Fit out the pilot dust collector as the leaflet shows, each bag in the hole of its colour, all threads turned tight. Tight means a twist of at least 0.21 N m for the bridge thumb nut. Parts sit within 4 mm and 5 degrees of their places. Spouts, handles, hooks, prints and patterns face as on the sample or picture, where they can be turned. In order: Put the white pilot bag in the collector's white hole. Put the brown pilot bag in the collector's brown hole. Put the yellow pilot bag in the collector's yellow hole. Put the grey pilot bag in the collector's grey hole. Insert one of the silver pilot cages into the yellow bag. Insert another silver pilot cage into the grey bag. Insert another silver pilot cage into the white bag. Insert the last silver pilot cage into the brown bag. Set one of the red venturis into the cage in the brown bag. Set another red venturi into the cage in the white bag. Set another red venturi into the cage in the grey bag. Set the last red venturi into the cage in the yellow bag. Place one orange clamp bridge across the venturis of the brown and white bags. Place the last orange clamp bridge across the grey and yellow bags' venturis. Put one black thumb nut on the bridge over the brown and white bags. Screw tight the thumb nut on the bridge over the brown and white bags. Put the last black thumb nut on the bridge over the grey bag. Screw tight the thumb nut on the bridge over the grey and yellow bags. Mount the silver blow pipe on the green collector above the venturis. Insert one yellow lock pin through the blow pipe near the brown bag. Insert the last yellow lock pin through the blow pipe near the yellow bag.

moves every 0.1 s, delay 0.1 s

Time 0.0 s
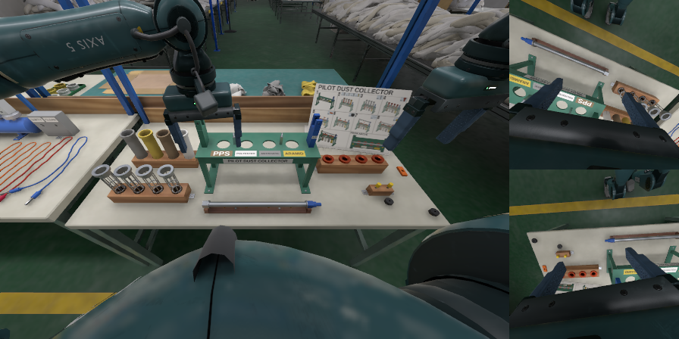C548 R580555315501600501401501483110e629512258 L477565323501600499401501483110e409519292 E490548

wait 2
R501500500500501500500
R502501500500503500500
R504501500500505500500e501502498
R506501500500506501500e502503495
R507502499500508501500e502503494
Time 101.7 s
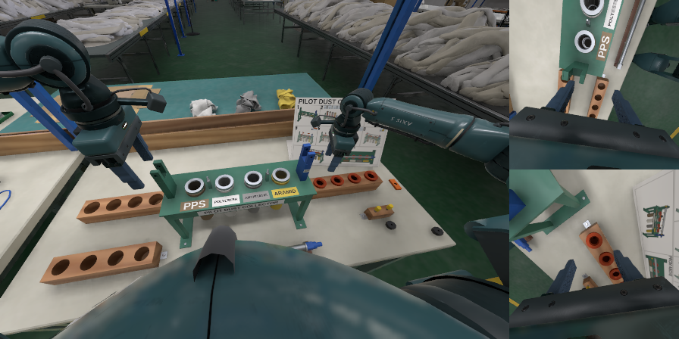C548 R567613355501600500519500598070e613549296 L439571308501600501517501401070e379514261 E490548

R503535498501505500500 L452503477
R502524499501503500500 L452505478
R501511501 L452506478
L452506479
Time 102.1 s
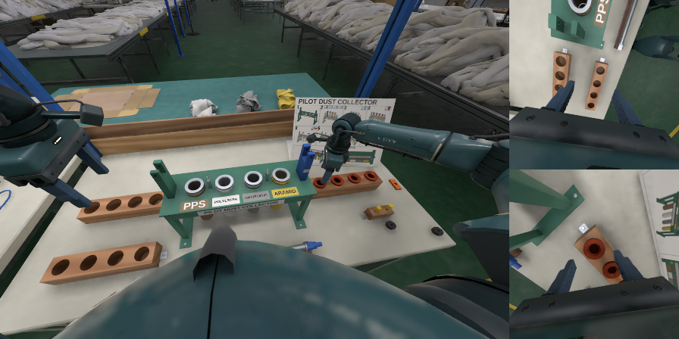C548 R568628354501600500527500596070e612554297 L419572298501600501517501401070e369523241 E490548

L452506479
L452506479
L454506479
L459505481
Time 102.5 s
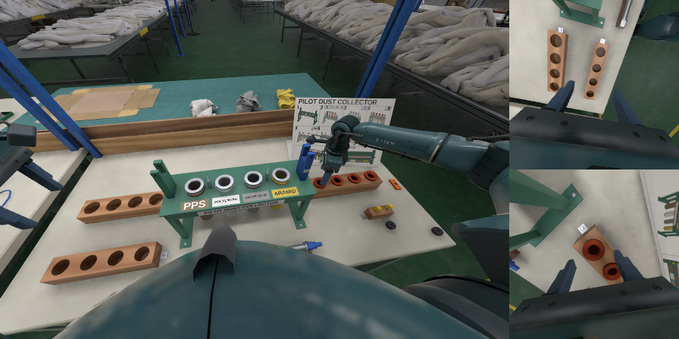C548 R568629355501600500527500596070e612554297 L398574289501600501516501401070e366534222 E490548

L468504485
L478502490
L490501496
L497501499
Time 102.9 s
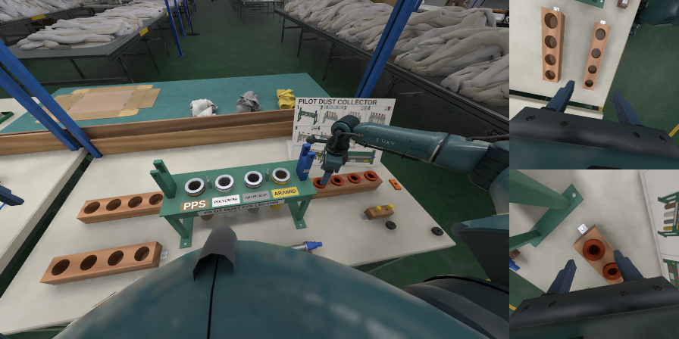C548 R568629355501600500527500596070e612554297 L384576282501600501516501401070e367540211 E490548

hold
L500500500
R500501500
R500507500
R500515499
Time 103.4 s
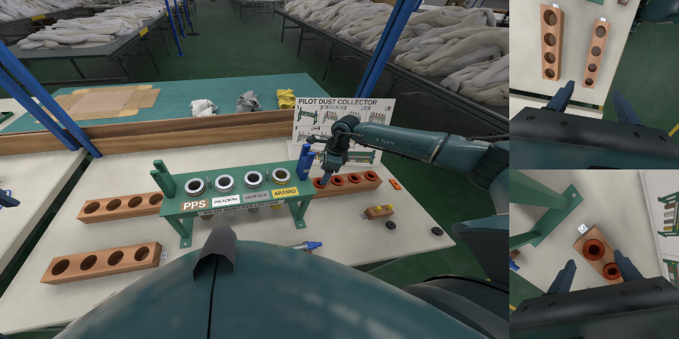C548 R568629355501600500527499596070e612554297 L384576282500600501517501401070e367540211 E490548

R500520499
R500521499
R500518500
R500515500
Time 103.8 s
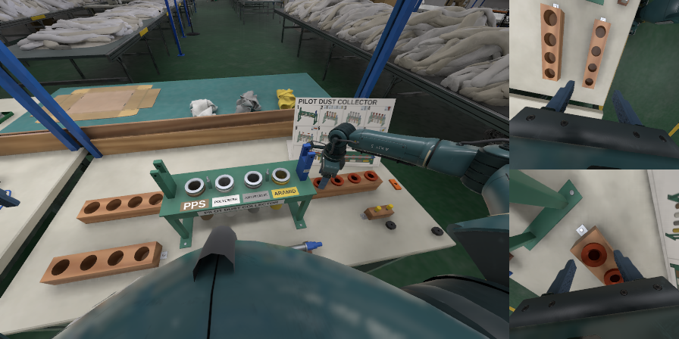C548 R568636354501600500527500596070e610557297 L384576282500600501517501401070e367540211 E490548

R500508500
hold
R500500500
R500500500500501501472
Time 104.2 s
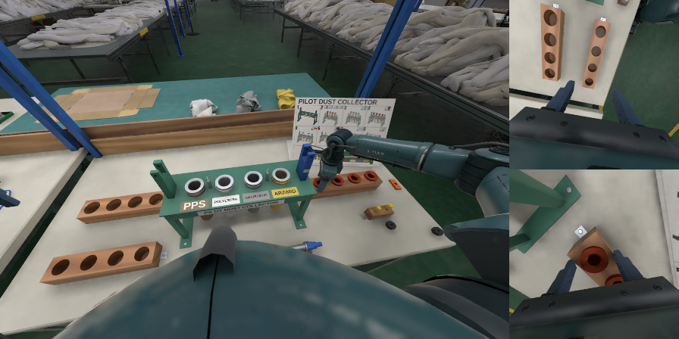C548 R568640354501600500527500596070e609558298 L384576282500600501517501401070e367540211 E490548

hold
R500500500500500500500
hold
hold
